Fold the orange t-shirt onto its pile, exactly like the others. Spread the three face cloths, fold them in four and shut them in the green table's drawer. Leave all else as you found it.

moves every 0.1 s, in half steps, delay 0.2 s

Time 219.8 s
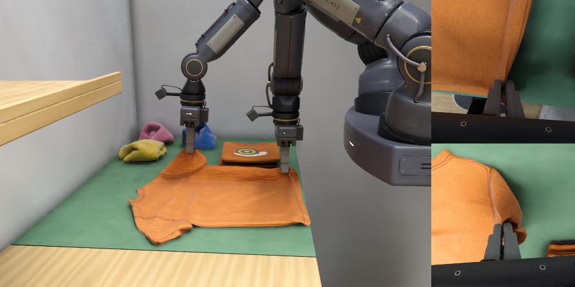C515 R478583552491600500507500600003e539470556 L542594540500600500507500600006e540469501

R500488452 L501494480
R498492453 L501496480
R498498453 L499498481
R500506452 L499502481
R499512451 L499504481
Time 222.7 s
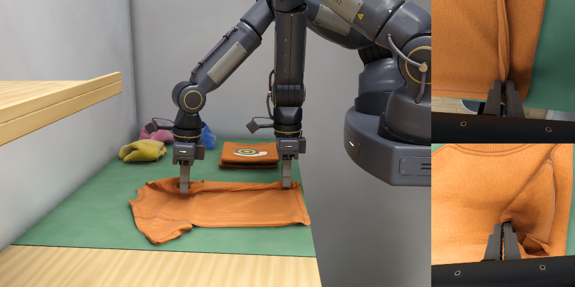C515 R477598515492600500507500600003e537487532 L541599525500600500507500600006e539467498

R501502491 L502498495
R501500493500500500508 L501498493500500500509
R501498493498500496500 L501500493
R501500491500500494507 L500500494500500500507
R501500491500500494500 L501500491
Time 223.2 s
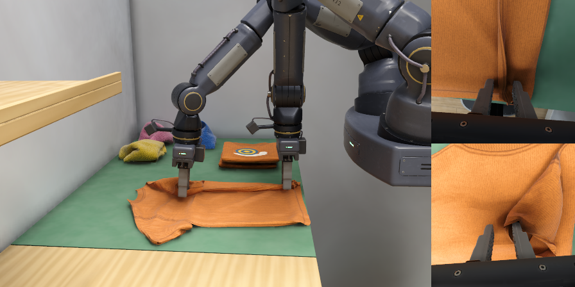C515 R477599513492600501507500600027e537488531 L541599524500600500507500600027e537467496

R503500490500500496500 L501498491
Le490504487
R501498497 Le480510478
L501500497e479512476
R501498493499500498500 L501500493e486508482
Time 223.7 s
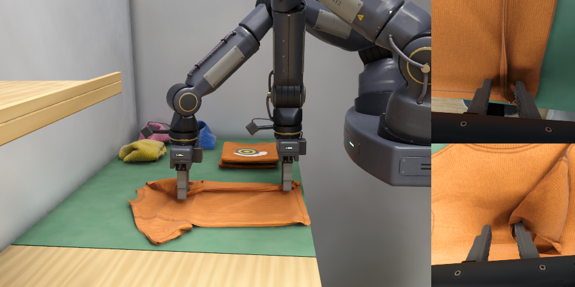C515 R477599511496600501507500600034e537490530 L541599522500600500507500600034e537467494

R502498484 L502500488e493502488
R500498474 L501498482
R498498468 L499498477
R498498464 L500498474
R498498464 L501500471
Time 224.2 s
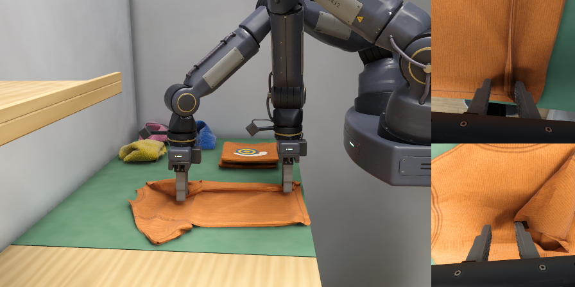C515 R476599507497600500507500600034e537492529 L540599519500600500507500600034e534468491

R501498470 L500498468
R503496480 L497496467
R503490490 L497492467
R506482498 L497486465
R507466501499500498500 L495474461
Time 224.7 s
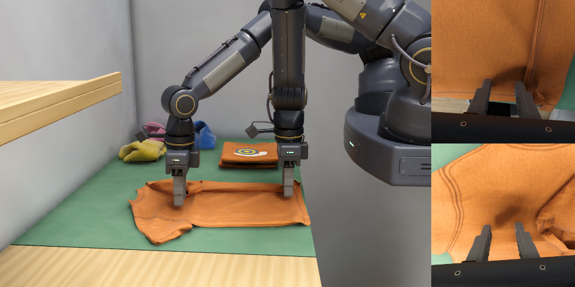C515 R476598499497600500507500600034e538496525 L540599511500600500507499600034e534466487

R510452504498500496500 L492466460
R511450506500500496500 L490462454
R514456507500500496500 L489464457
R509474505 L493478473
R505490502 L499492492
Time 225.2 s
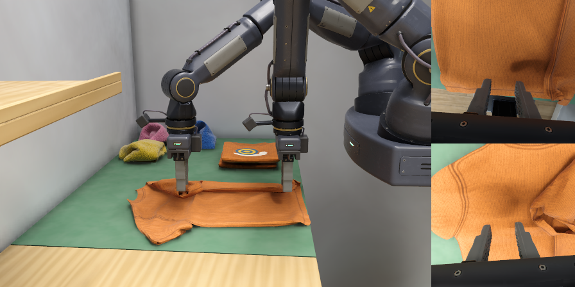C515 R478589500499600500507500600034e539489526 L537591500500600501507499600034e535460474

hold
L503498501
R503498503 L501498497
R506496509500496500500 L491494484
R508494514500494500500 L481488469
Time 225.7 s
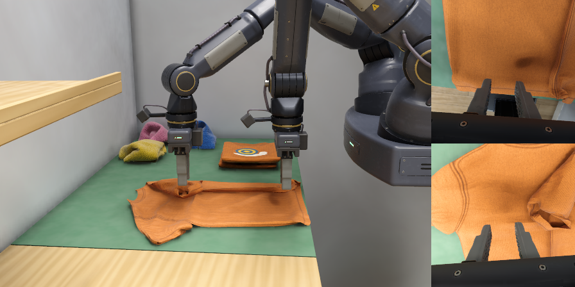C515 R478587500500600500507500600034e540486527 L536589498500600500507500600034e536458468

R513494521500492500500 L471482456
R514492524500490500500 L466480447
R514490529500488500500 L463478440
R516492530500488500500 L459478437498498501500
R517492532500488500500 L456478438
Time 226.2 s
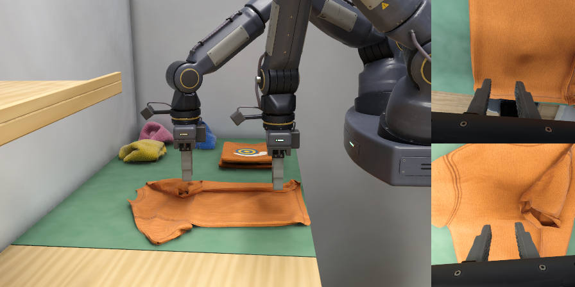C515 R481585505500600500500500600034e540482529 L529585487500600501507499600034e538456456

R519492531500486500500 L454482441
R519494531500486500500 L450486447
R520498533500484500497 L451492453
R521500537500480500500 L442496459500500504500
R525502540500478500500 L435498462500500506500
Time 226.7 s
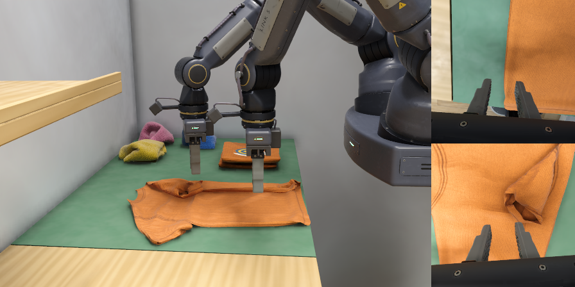C515 R485584513500600500487500599034e541476534 L517581471500600500506500600034e542456439

R527504541500476500500 L430500466499500507500
R529506540500474500500e503484523 L432500469499500507500
R526506537500476500500 L438500475499500509500
R519504525500484500500 L456498483500500506500
R512502514500492500500 L477498490
